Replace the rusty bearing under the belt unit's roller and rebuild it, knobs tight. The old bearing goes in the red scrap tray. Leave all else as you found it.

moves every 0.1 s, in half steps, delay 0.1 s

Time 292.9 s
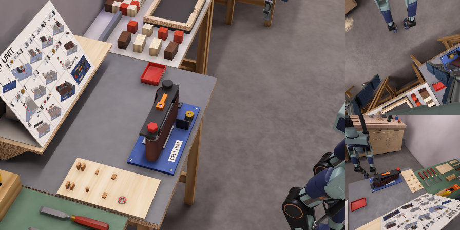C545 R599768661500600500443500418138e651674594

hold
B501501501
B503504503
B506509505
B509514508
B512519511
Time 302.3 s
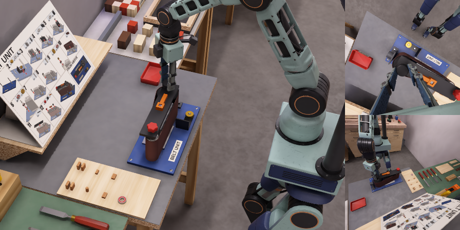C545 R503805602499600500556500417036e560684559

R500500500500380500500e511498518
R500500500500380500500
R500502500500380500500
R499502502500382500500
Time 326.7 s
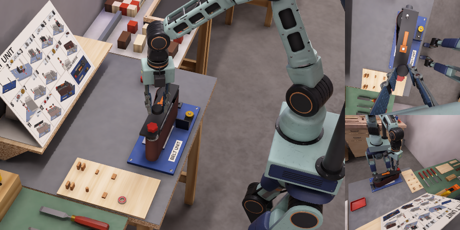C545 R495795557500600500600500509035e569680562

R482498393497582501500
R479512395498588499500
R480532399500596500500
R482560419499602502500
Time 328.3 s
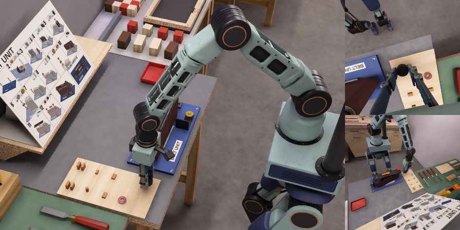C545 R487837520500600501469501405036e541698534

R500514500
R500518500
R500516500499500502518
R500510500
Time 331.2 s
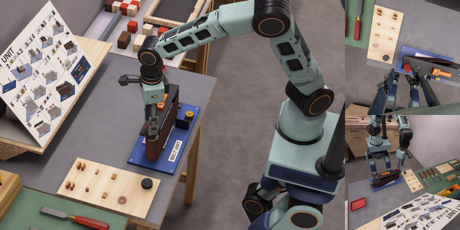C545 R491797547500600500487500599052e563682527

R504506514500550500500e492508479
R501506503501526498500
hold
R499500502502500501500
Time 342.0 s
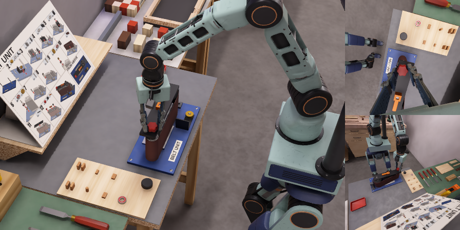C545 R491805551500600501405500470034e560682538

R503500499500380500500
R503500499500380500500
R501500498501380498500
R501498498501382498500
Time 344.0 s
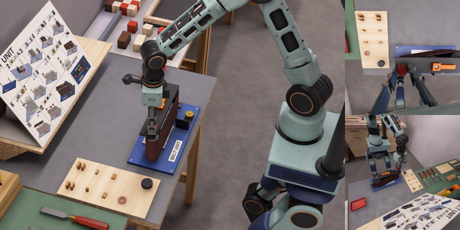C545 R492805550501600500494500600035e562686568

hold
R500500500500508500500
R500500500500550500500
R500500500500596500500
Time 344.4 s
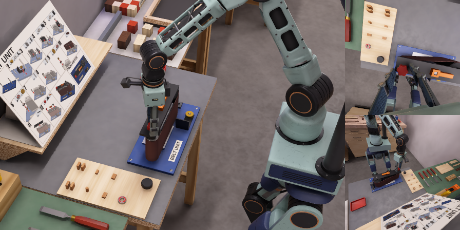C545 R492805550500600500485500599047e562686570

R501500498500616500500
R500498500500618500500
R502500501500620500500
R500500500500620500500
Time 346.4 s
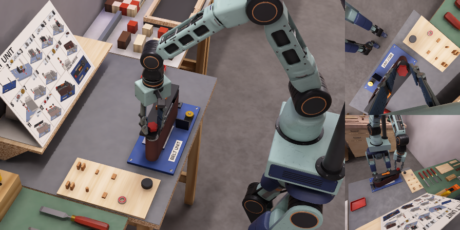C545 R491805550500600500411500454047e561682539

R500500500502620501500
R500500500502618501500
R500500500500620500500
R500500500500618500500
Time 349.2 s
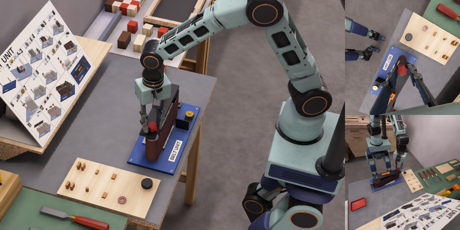C545 R491804551500600501414500449034e561682539

R503500499501380498500
R503500499501380498500
R503500499501380498500
R503500499501380498500
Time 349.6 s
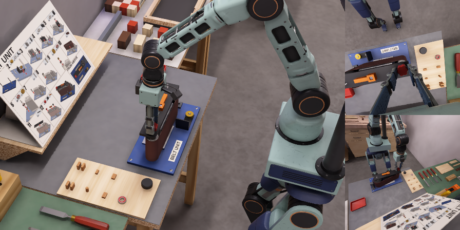C545 R490804550499600500486500401034e562681545

R502500501501380498500
R502500501503380499500
R502500501502378501500
R502500501500382500500
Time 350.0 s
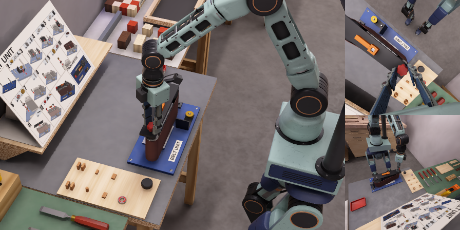C545 R491804549500600500569500428034e562682550

R502500501500380500500
R502500501500380500500
R502500501500380500500
R502500501500380500500e502504521
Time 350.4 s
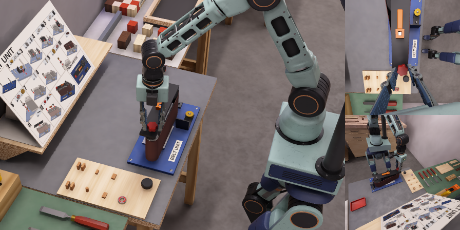C545 R492804549500600500600500508034e562682556

R500500500500380500500
R500500500500380500500
R500500500500380500500
R500500500500382500500
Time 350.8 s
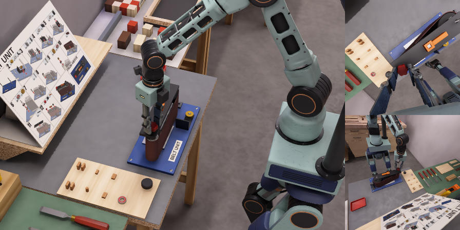C545 R492804550500600500555500583034e562684562

R500502500500390500515e502516547
R500502500500430500512
R500500500500474500500
hold
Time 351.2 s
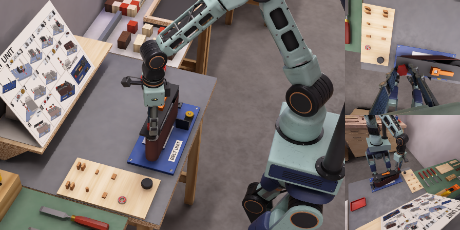C545 R492804551500600500485500599047e562686570

R500500500500508500500
R500500500500550500500
R500500500500596500500
R499500497500616500500
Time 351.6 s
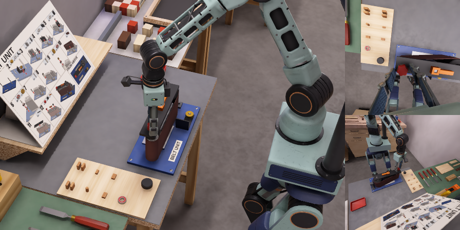C545 R492804550501600500498500600047e562686568

R500498500499620502500
R499498502500618500500
R502500501500620500500
R500502500500620500500
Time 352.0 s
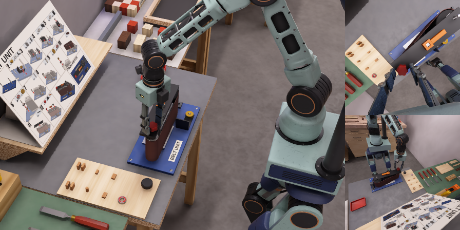C545 R492804550500600500576500565047e562683561

R500500500500620500500
R500498500500620500500
R498500499500618500500
R498502499500618500500
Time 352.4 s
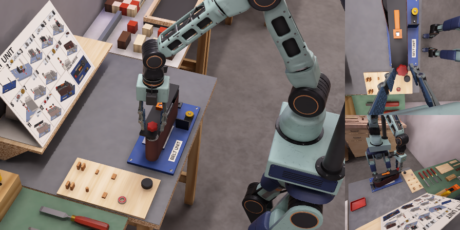C545 R492804549500600499598500481047e562682555

R500500500500620500500
R500498500500618500500
R500500500500620500500
R500500500500620500500
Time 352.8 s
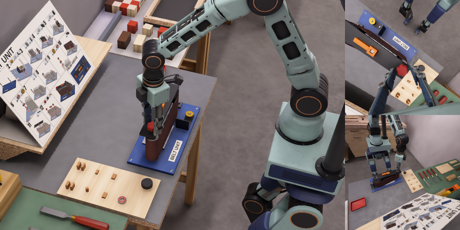C545 R491804549499600500547500412047e562682549

R502500501500618500500
R502500501500618500500
R500500500500620500500
R500500500500620500500
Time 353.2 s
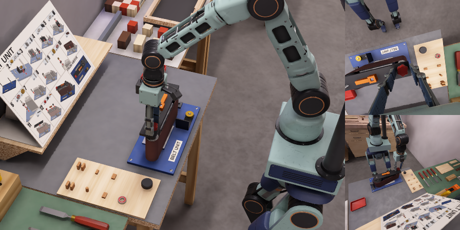C545 R491804550499600500460500408047e562681544

R500500500500620500500
R500500500500620500500
R500500500500618500500
R501500498500618500500
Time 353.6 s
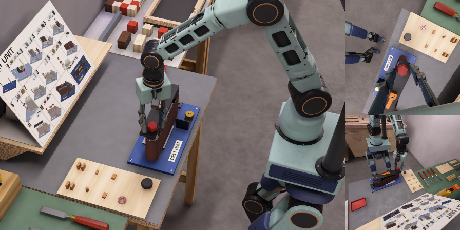C545 R491804551500600501403500475047e561682538

R500500500500620500500
R500502500500620500500
R500502500500618500500
R500500500500618500500
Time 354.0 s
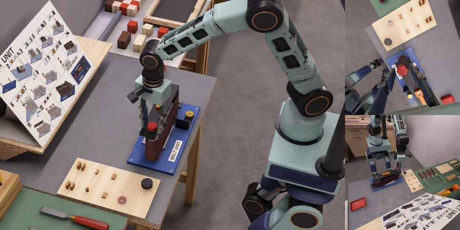C545 R492804551500600500420500559047e560683532

R500500500500620500500
R500500500500620500500
R500502500500612500475e492514451
R500500500502568501500
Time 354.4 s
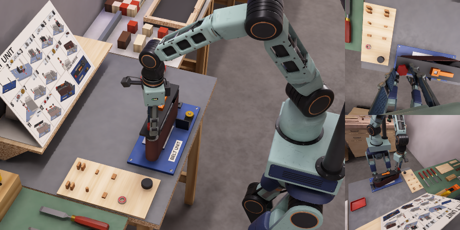C545 R492804550500600499497501600047e559684526

R500500500502524501500
hold
R500500500
hold
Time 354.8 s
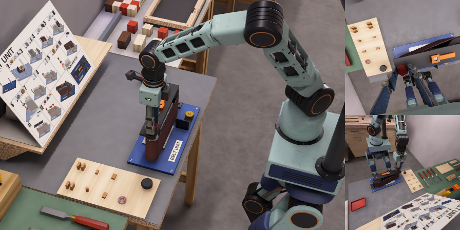C545 R492804550500600500528500596034e559686521

hold
hold
R500500500500450500500
R500500500501400498500
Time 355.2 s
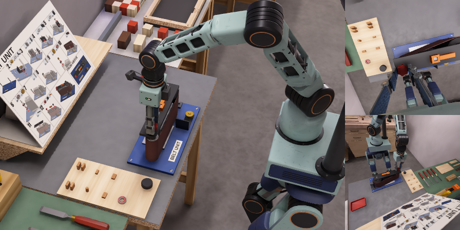C545 R492804550500600500527500596034e559686521

R500500500501382498500
R500498500500380500500
R500498500500380500500
R498498499500380500500
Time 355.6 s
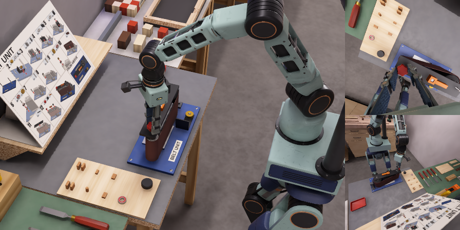C545 R492804551500600500449500586034e560683528

R501498498500380500500
R501498498500380500500
R501498498501380498500
R501498498501380498500
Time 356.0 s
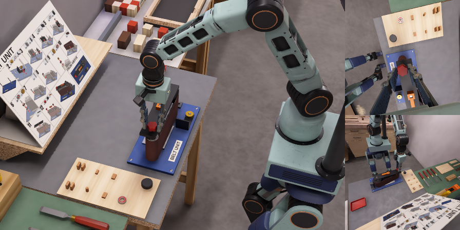C545 R491804551500600501401500514034e561682534

R501498498500382500500
R501498498500382500500
R501496498501380498500
R503496499501380498500
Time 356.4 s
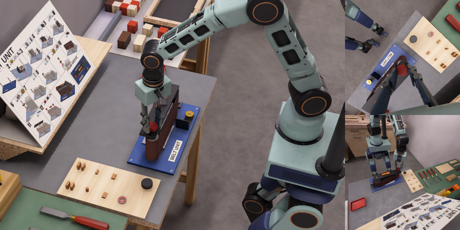C545 R490804550499600501427500432034e561681540

R503496499501378498500
R503494499501378498500
R503494499500380500500
R503494499500382500500
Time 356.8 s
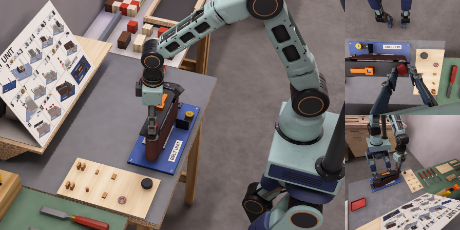C545 R491804550499600500509500400034e562681546

R503494499502380501500
R503494499502380501500
R502494501502382501500
R502492501502380501500
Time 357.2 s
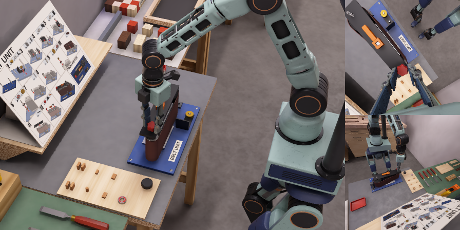C545 R491804549499600500583500444034e562682551

R502492501500382500500
R502492501500380500500
R502492501500380500500
R502492501500382500500e504502520
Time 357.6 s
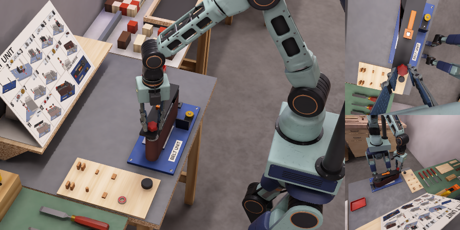C545 R492804549500600500595500531034e562682557

R502492501500380500500
R500496500500380500500
R500502500500382500500
R500502500500390500500e500516546
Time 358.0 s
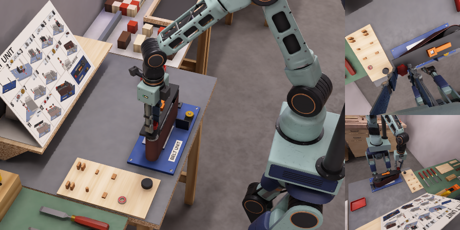C545 R492803550500600500536500593034e563683563

R500500500500430500500
hold
R500500500498496499500
hold
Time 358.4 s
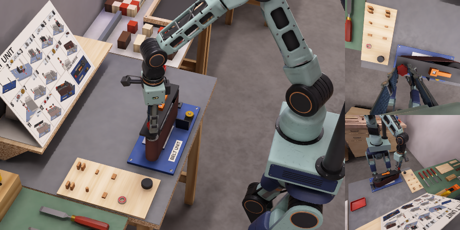C545 R492803551500600500483500599034e563685569

hold
R501490498500504500500e505500504
R501480496502510501500e508498507
R499476496500532500500e508496501
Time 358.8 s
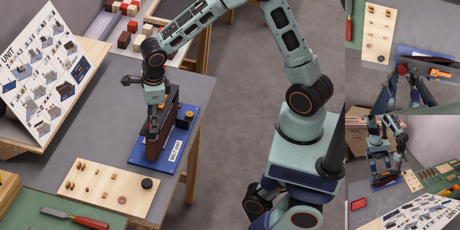C545 R492802550500600500484500599034e563686570

R495482494500558500500e504492487
R490488486500582500500
R485496476500596500500
R479506466500602500500e477500455
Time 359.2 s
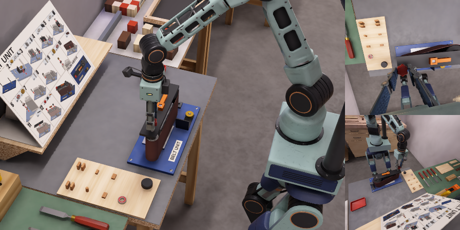C545 R491798549500600500524500597034e564684567

R474516458500600500500e469504452
R472520455500586500500e466510462
R473522460502570501500
R479524468499564502500
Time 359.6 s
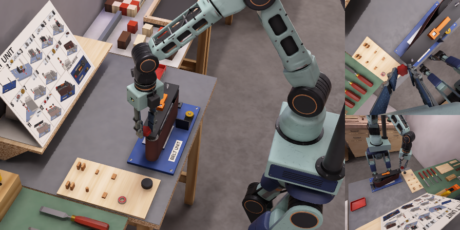C545 R486801540500600500581500558034e558685558

R482522471499568502500
R482528471499582502500
R479534468500596500500
R479542468500602500500
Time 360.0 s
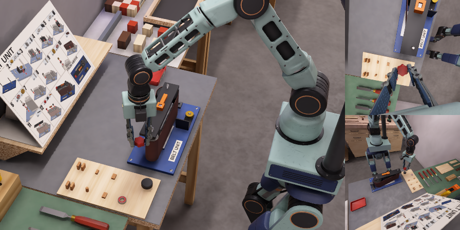C545 R482806532500600500600500507034e552688552

R482546471500606500500
R484548478501604503500
R485550481501606503500
R490554486499604502500
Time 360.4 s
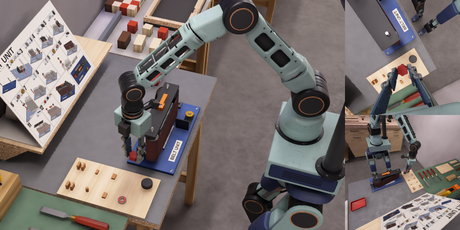C545 R477816526500600500576500435034e545693543

R493558489499604502500
R495562494499600502500
R497562495500592500500
R501548498500570500500
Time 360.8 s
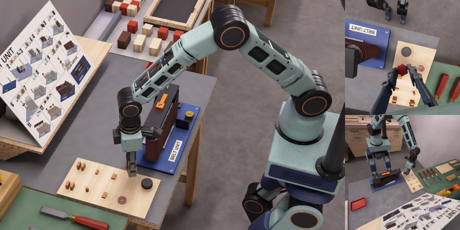C545 R475829524499600500509501400034e539699534

R502532501500550500500
R500514500499526502500
hold
hold
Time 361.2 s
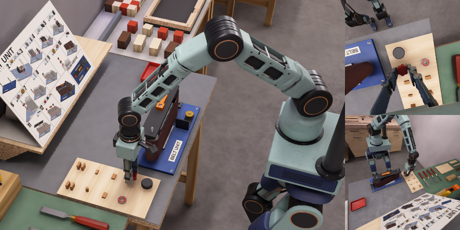C545 R474837524500600500470500405034e536704530

R502498501500500500500
R502500501
R500508500
R498516499
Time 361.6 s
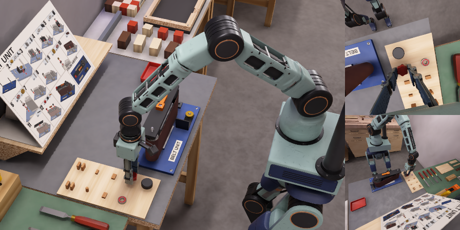C545 R475837524499600500470500405034e537703530

R498516499
R500512500500500500518
hold
R500504500
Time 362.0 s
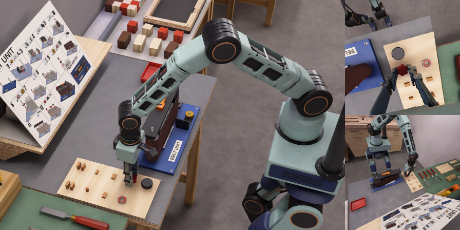C545 R475840524500600501470500405036e535705529

hold
R500500500
hold
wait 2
R500478500500502500500
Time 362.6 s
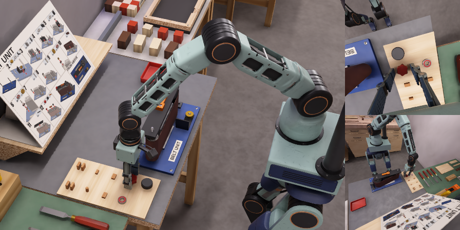C545 R474840524500600500470500405052e535706529

R498452499500508500518
R498422499500524500500
R497404501500542500500
R501398509500552500500
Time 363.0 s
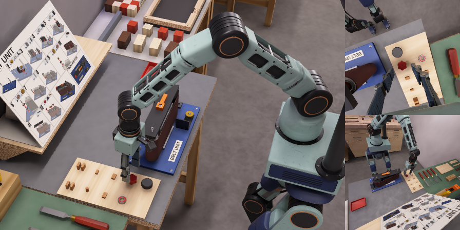C545 R474828524499600500458500409064e539700529

R508400519501558498500
R519410538501564498500
R526420557500568500500
R536442577500564500500
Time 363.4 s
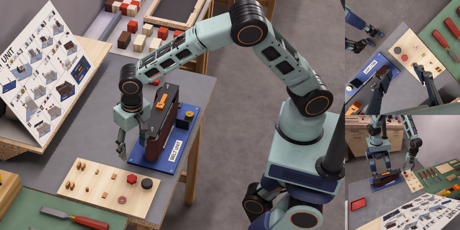C545 R477807531499600501422500437070e550690528

R539464588501560498500
R543480596501556498500
R544490598501552498500
R544494598500544500500
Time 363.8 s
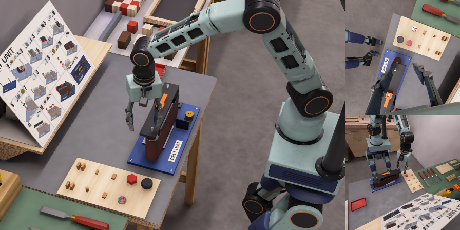C545 R485799550500600501403500477070e559683533

R542496597500538500500
R542498593501540498500
R538502586501544498500
R527508559501542498500
